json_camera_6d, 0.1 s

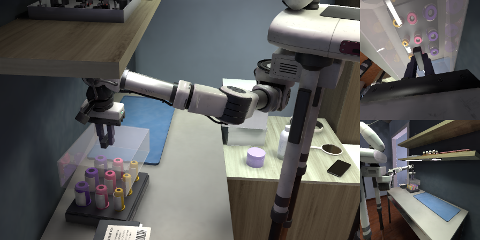R -212 57 1061, 0 81 59, -98 -12 16, 18. Base. Camera 1555, 3 -89 -46
{"arm": {"position": [-0.212, 0.057, 1.061], "rotation": [-0.198, 0.579, -0.791, -0.980, -0.120, 0.157], "gripper": 0.018}, "base": [0.000, 0.000, 0.000]}

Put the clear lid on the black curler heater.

{"arm": {"position": [-0.215, 0.081, 1.072], "rotation": [-0.187, 0.585, -0.789, -0.982, -0.107, 0.154], "gripper": 0.010}, "base": [0.000, 0.000, 0.000]}
